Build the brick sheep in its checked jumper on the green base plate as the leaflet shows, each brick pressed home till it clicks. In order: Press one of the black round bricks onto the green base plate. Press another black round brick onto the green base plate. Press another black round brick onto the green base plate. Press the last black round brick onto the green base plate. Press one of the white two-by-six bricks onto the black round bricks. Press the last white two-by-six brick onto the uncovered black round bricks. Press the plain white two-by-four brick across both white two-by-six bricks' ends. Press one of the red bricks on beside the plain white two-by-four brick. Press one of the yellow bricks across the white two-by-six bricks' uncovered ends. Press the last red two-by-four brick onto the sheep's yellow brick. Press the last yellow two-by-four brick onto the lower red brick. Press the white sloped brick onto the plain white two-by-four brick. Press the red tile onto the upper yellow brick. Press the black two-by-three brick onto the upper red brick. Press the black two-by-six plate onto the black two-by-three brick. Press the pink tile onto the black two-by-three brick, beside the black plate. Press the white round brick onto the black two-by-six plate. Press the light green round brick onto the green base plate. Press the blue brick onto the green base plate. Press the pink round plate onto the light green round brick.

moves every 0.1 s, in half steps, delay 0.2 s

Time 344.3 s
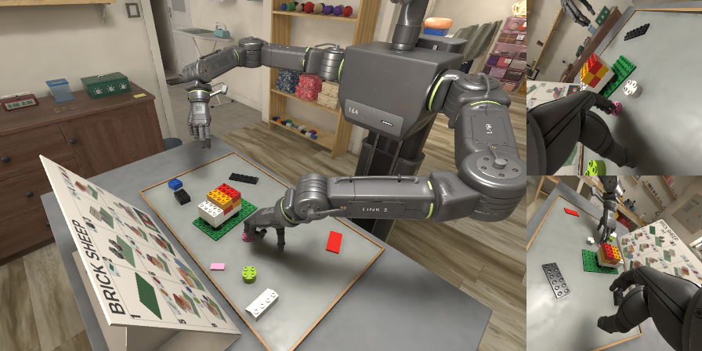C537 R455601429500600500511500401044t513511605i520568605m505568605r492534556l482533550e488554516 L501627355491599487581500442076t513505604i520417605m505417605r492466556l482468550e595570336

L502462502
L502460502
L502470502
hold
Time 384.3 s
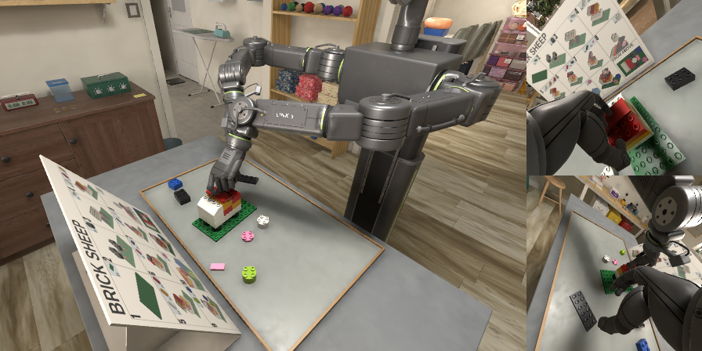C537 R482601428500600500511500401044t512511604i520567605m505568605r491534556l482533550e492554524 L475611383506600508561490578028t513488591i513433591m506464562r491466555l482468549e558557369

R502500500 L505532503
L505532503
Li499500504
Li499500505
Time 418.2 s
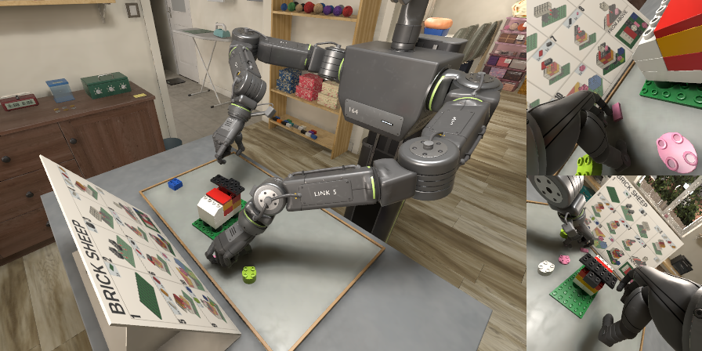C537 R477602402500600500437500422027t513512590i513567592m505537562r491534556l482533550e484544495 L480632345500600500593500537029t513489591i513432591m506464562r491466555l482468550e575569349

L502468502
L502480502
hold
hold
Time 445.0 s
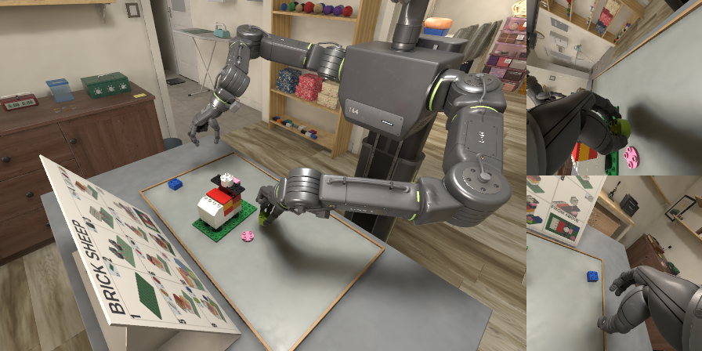C537 R455602429500600500402500482044t513511604i520567605m505568605r492534555l482533550e487544509 L499622376457590501496500400025t512480604i521443605m505442605r492465548l482466544e589578341

L456518569500524500500r499499499l500499499
L463520543
L478516521
L490510508
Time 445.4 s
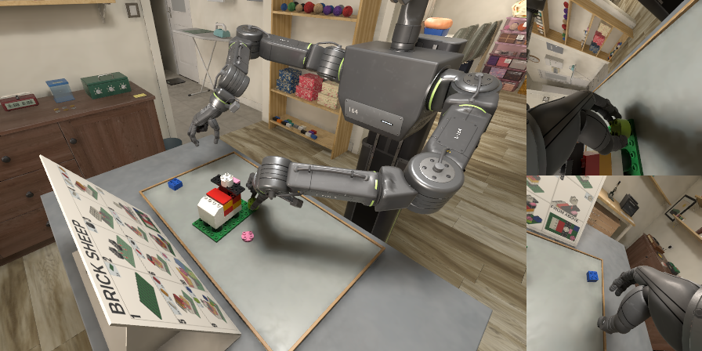C537 R455602429500600500402500482044t513511604i520567605m505568605r492534555l482533550e487543509 L492625386458591507483500401025t512480604i521443605m505442605r492465547l482465543e577579350

hold
hold
hold
L504500501500498500500
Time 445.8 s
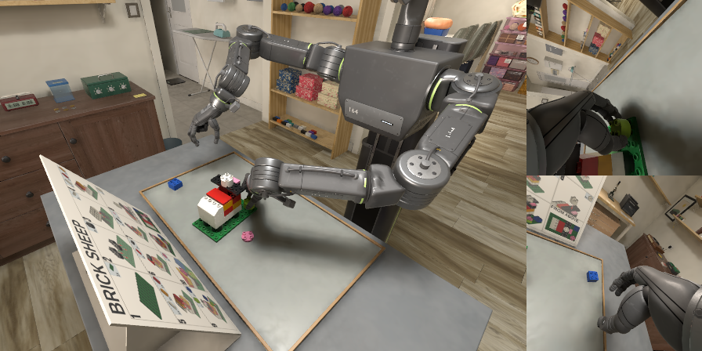C537 R455602429500600500402500482044t513511604i520567605m505568605r492534555l482533550e487543509 L490626387458591507483500402025t512480604i521443605m505442605r491465547l482465543e575579352

L505500503500496500500
L504504501
L504506501
L504508501
L504510501
L504512499t503478493i497513496r500499500
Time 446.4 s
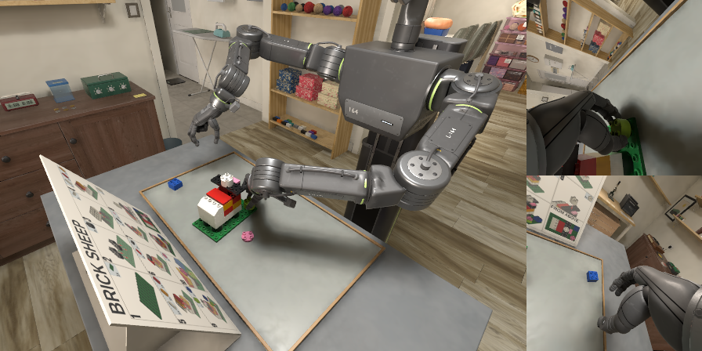C537 R455602429500600500402500482044t513511604i520567605m505568605r492534555l482533550e487543509 L491627388458591506484500401025t512480604i521443605m505442605r491465547l482465543e575580352

L504514499
L502516500
L502518500
hold
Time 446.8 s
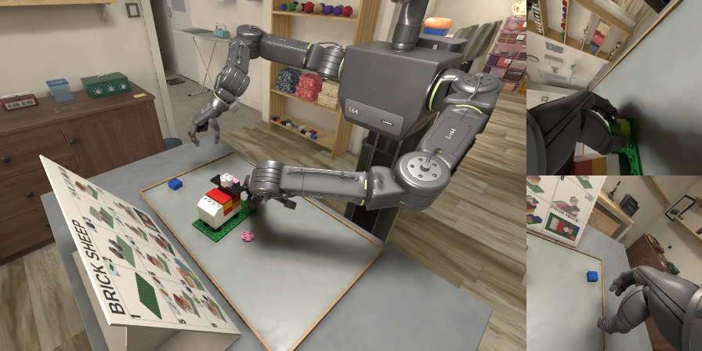C537 R455601429500600500402500482044t513511604i520567605m505568605r492534555l482533550e487543509 L491628388458590506484500401025t513480604i519443605m505442605r491464547l482465543e576581352

hold
hold
R490506492496512501500 L502504500t503482496i499509498m501507498
R476516485492524500500 L504498499500500500500t501494499i500503499m500503499
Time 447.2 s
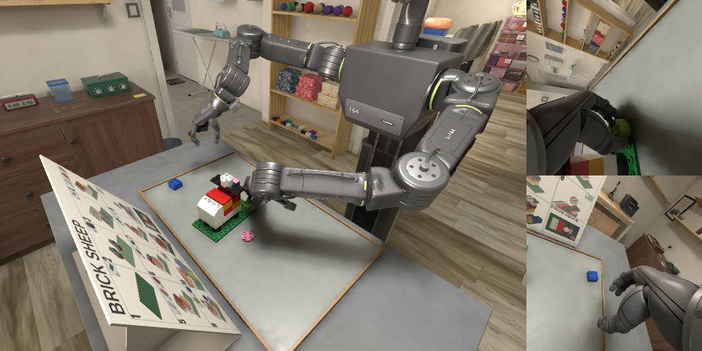C537 R455602429500600500402500482044t513511604i520567605m505568605r492534555l482533550e487544509 L491629388458590506484500401025t512480604i519444605m504443604r491464547l482465543e575581353

R462524478485536499500 L502496500t500501500i500499500m500499500
R455530473484542500500 Lt500501500i500499500
R453532472482546502500 Lt500502500i500498500m500498500
R453532472482548502500e488504435 L506496501t500502500i500498500m500498500
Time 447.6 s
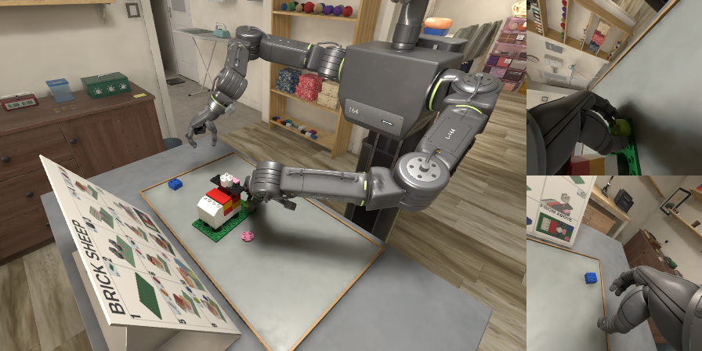C537 R451604427500600495400500494044t513511604i520567605m505568605r492534555l482533550e485545504 L490628388458590506485500401028t512482604i519442605m504441605r491464547l482465543e576581352

R451532472482548504500e489502433 L516484498t500505500i500494500m500494500r500501501l500500501
R450532470483548506500e492500426 L525468492500498500500i500494500r500500503l501502502
R450532470483548508500 L538456479499484496500m501496500r500502505l500501503
R452534470483548508500 L548450467500470492500t500501500r500501503e550470448
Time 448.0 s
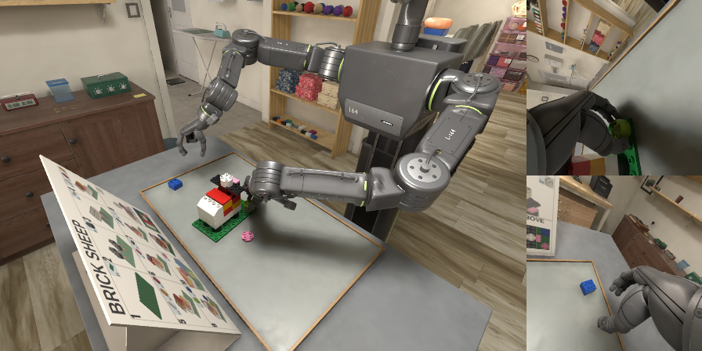C537 R443610422498599486402500520044t513511604i520567605m505568605r492534555l482533550e484546494 L491627388458590506485500401036t512486604i519438605m504437605r492464548l482465543e577580351

R455536471483548508500 L553452453499458488500r500502503l500501505
R457538473484548510500 L553458445501454485500r500501503
R464542477488542509500 L552466437502452483500i501500500
R471540482490532508500 L551470433502450483500r500500502
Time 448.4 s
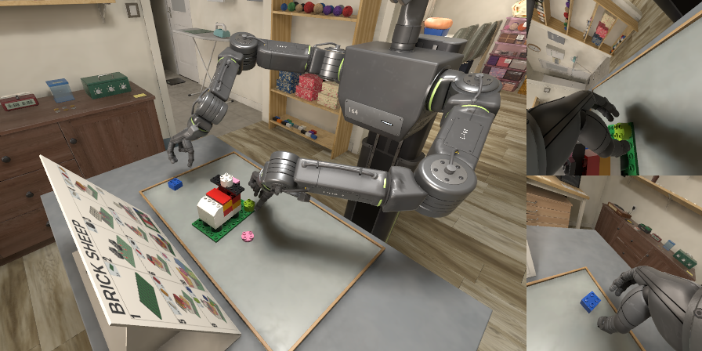C537 R435615417490597479410500544044t513511604i520567605m505568605r492534555l482533550e483549484 L498620382461592500500499400041t512488604i519435605m505434605r492466552l482467548e586576342

R483530489495520505500 L550472431504450483500
R493516495497510503500 L550472431505450485500
L550474431505450485500e560470468
L552474431505450487500
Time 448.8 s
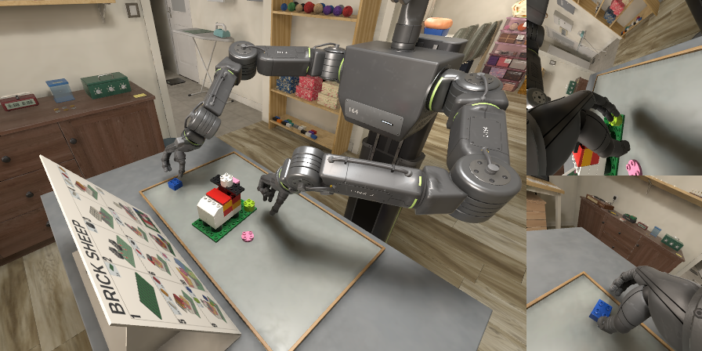C537 R430621414483596477419500559044t513511604i520567605m505568605r492534555l482533550e483553477 L506616372471595492526500404041t512488604i520435605m505434605r492467555l482468550e596572336

L550474429507450486500
L550474429509450486500
L550474429510452488500
L550474429510450488500
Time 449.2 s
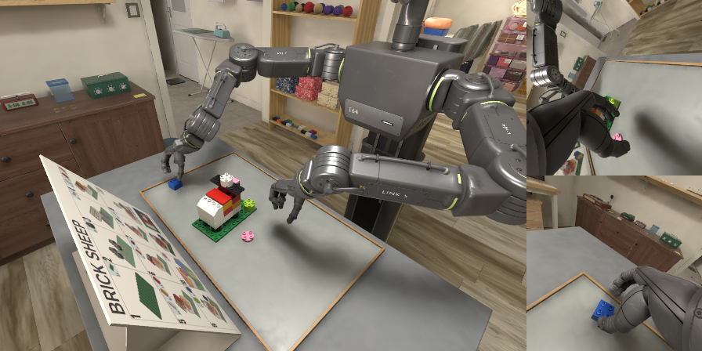C537 R430622414482596476420500560044t513511604i520567605m505568605r492534555l482533550e483554477 L514612361481597488551500414041t512488604i520435605m505434605r492467555l482468550e606567332

L550474429510450488500
L550474429512450489500e559476489
L550474429512450489500
L550474429512450491500
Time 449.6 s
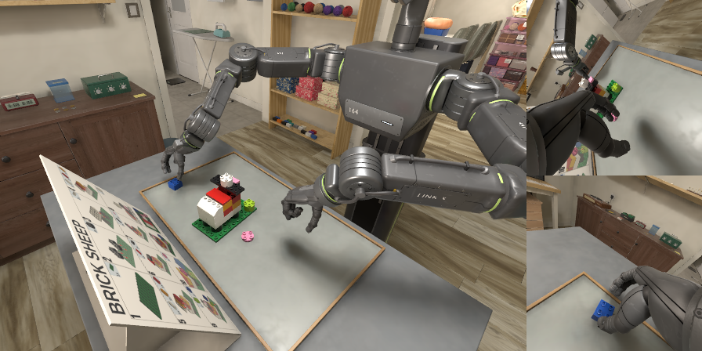C537 R430622414482596476420500560044t513511604i520567605m505568605r492534555l482533550e483554477 L522608349490599490572500431041t512488604i520435605m505434605r492467555l482468550e616564329

L549474427512450491500
L550474429513452493500
L545476437511460493500
L539480446509468496500
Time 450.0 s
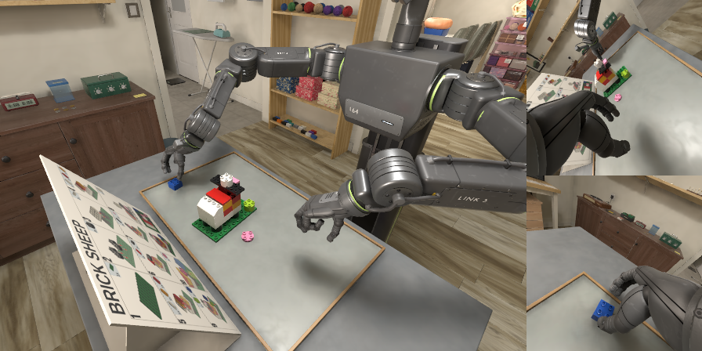C537 R430622414482596476420500560044t513511604i520567605m505568605r492534555l482533550e483554477 L529604338497600495588500453041t512488604i520435605m505434605r492467555l482468550e626561328

L527486465
hold
hold
L502498500
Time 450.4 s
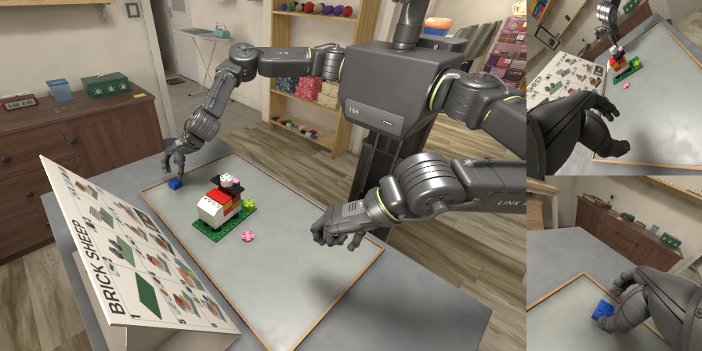C537 R430622414482596476420500560044t513511604i520567605m505568605r492534555l482533550e483554477 L535602330500600500595500468041t512488604i520435605m505434605r492467555l482468550e631560329

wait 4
L498498502
hold
R500500502
hold
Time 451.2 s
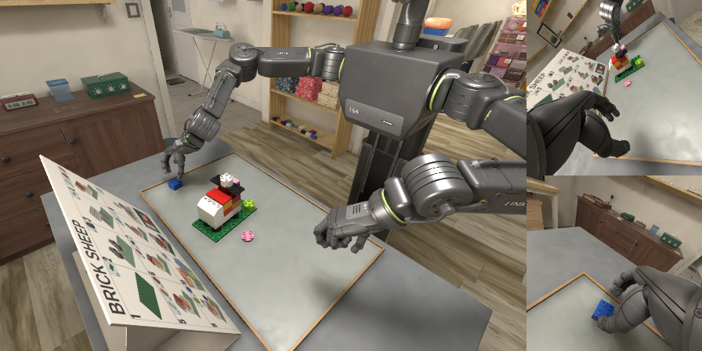C537 R430622414482596476420500560044t513511604i520567605m505568605r492534555l482533550e483554477 L535601330500600500595500468041t512488604i520435605m505434605r492467555l482468550e631560328

hold
R500498502
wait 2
R502506502
R502514502500502500500
R505524503
R504528501
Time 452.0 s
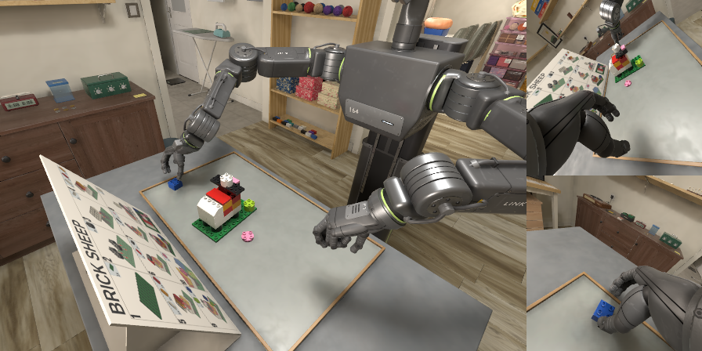C537 R430622414482596476420500560044t513511604i520567605m505568605r492534555l482533550e483554477 L535601330500600500595500468041t512488604i520435605m505434605r492467555l482468550e631560328

R502530502
R502528502t499503500i500497500m500498500
R500522502t499505500i500495500m500495500
R502518502
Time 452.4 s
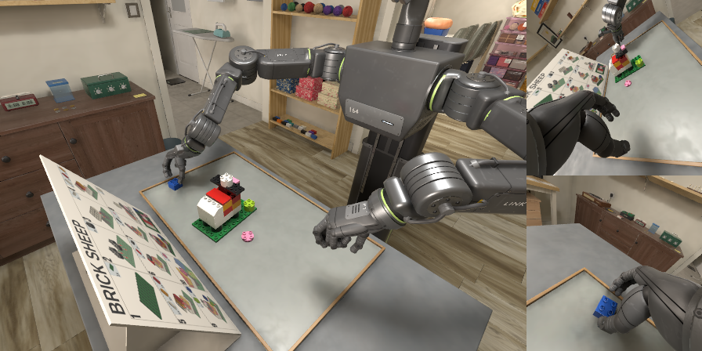C537 R430627414482596477420500560044t513511604i520567605m505568605r492534555l482533550e483557476 L535601330500600500595500468041t512488604i520435605m505434605r492467555l482468550e631560328

Rt500505500i500495500m500495500
Rt500504500i500495500m500496500
Rt500504500m500496500
Rt500504500i500496500m500496500
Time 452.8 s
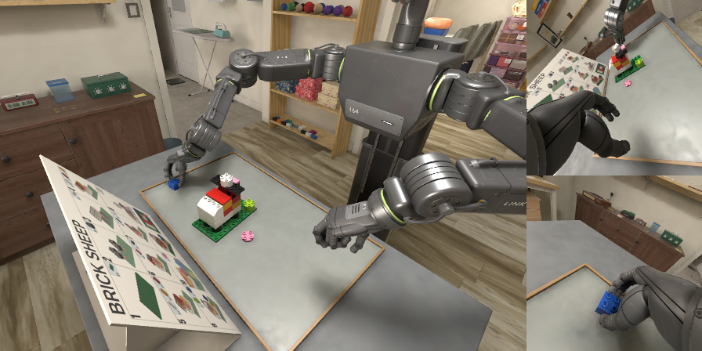C537 R430630414482596477420500560032t512517604i520561605m505562605r492534555l482533550e483558475 L535601330500600500595500468041t512488604i520435605m505434605r492467555l482468550e631560328

Rt500499500i500501500m500498500
R502496502t501512498i499495499m500496499
R506484501t502524492i498489497m499490496r500500498l500500498
R514470499t504533487i498484495m499486494
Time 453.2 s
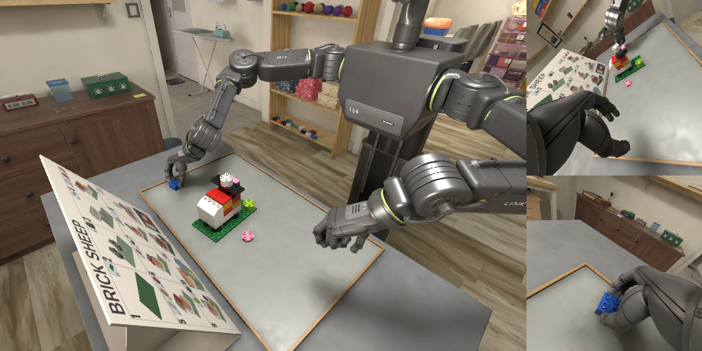C537 R430630414482596477420500560029t512518605i520559605m505559605r492534555l482533550e483558475 L535601330500600500595500468041t512488604i520435605m505434605r492467555l482468550e631560328

R537458490t503530488m499485494r500500498
R563458480500502500500t503530488i498482495m500484494r500500498l501500498e505450485 L503498503
R591466469r500500498e509438467 Le494496501
R611478463r500500498l501500498e513434450
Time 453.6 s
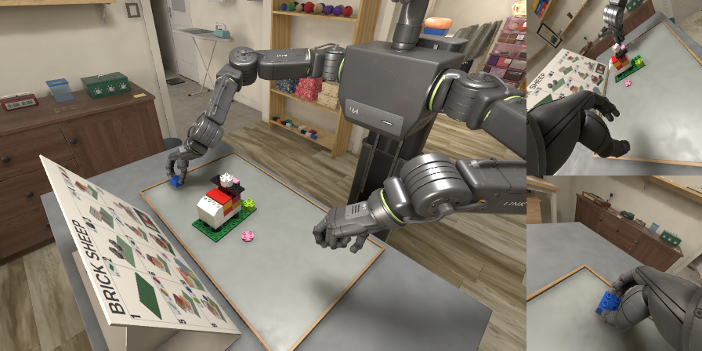C537 R434625413482596476420500560026t513521604i520559605m505559605r492534553l482533547e483555476 L535601330500600500595500468041t512488604i520435605m505434605r492467555l482468550e631561328

R622486460500504500500e518440443
R626494459r500500498l500500498e524444431
R628498459e532444421
R626500459502502500500e542442411
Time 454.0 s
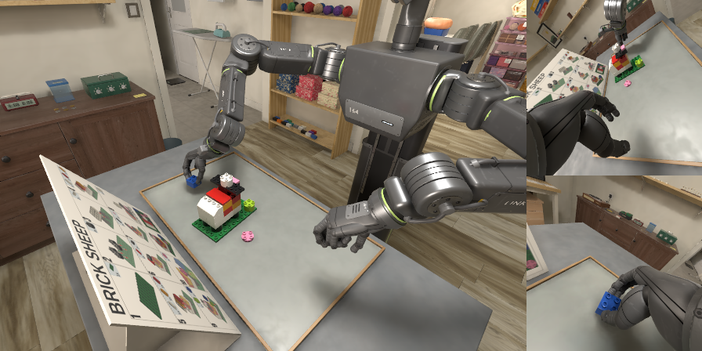C537 R454622405481595476421500562026t513520604i519558605m506559605r492534550l483533545e486545469 L535601330500600500595500468041t512488604i520435605m505434605r492467555l482468550e631560328

R618506461502502500500r500501498l500501499e545452410
R603510467e540472421
R579520476e533488435
R554522484500502500500e522502454
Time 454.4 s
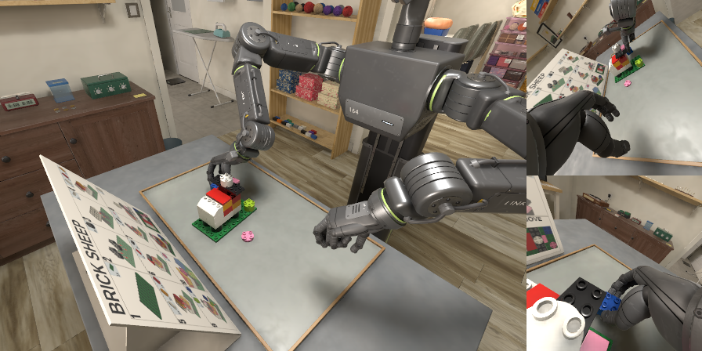C537 R470623400481595477422500562026t513520604i519558605m506559605r492535548l482534544e492537456 L536601330500600500595500468041t512488604i520435605m505434605r492467555l482468550e631560328

R531520493r500501499l500501499e514506470
hold
hold
hold
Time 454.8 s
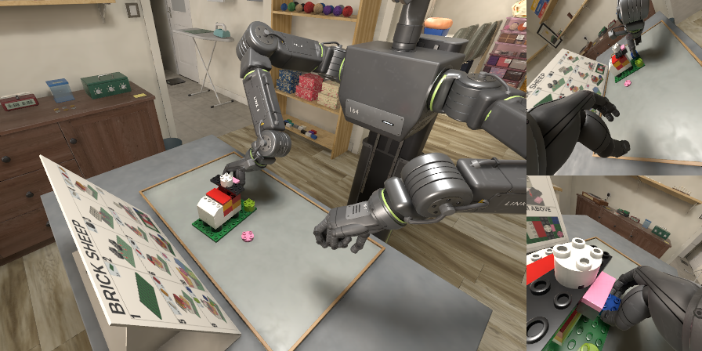C537 R477626398481595477422499563026t513520604i519558605m506559605r492536548l482535543e495537450 L535601330500600500595500468041t512488604i520435605m505434605r492467555l482468550e631560328

hold
R501500504500502500500
R501502506
R501504506
R503508503500502500500
R501510504
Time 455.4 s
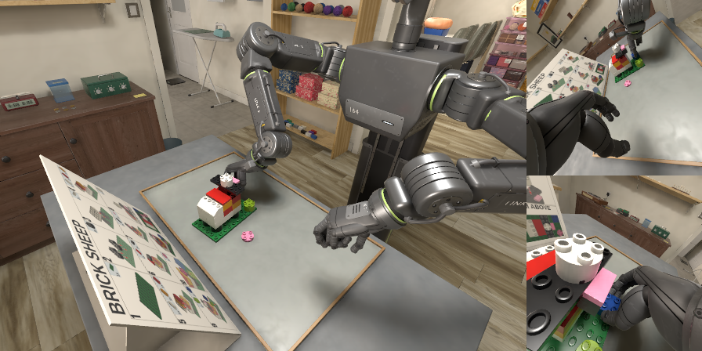C537 R477626398481595477423499564026t513520604i519558605m506559605r492536547l482535543e495537450 L535601330500600500595500468041t512488604i520435605m505434605r492467555l482468550e631560328

R500512502
R500512502
R500514502
R500518502
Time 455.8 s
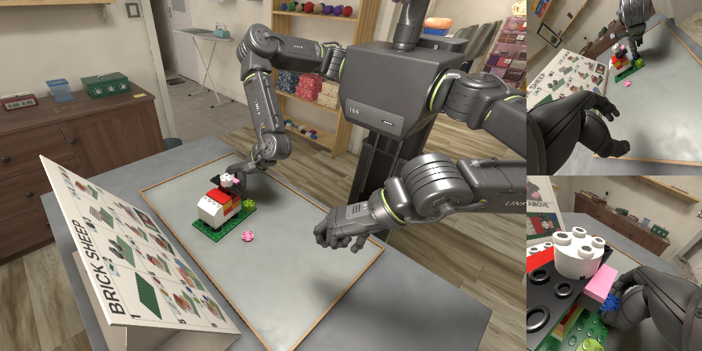C537 R478627398480595478423499564026t513520604i519558605m506559605r492536547l482535543e495538449 L536601330500600500595500468041t512488604i520435605m505434605r492467555l482468550e631560328

R500520502
R500518502
hold
hold
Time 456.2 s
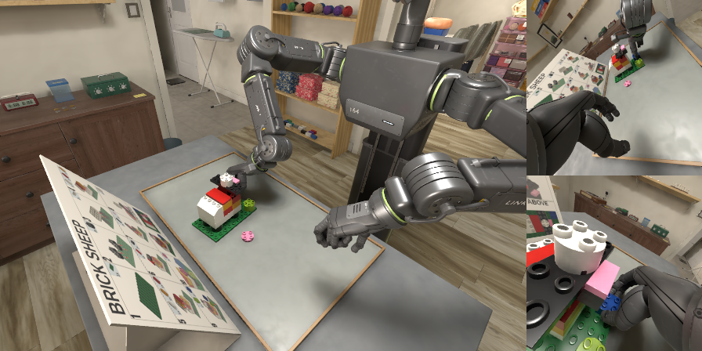C537 R478628398480595477423499564025t513521604i519558605m506559605r492536547l482535543e495539449 L536601330500600500595500468041t512488604i520435605m505434605r492467555l482468550e631560328

R500506502t501523492i499487496m499488496
R500498502500500500500t500508498i500496499m499496499
Rt500499500i500501500m500501500
R500498502t500499500i499501500m500501500
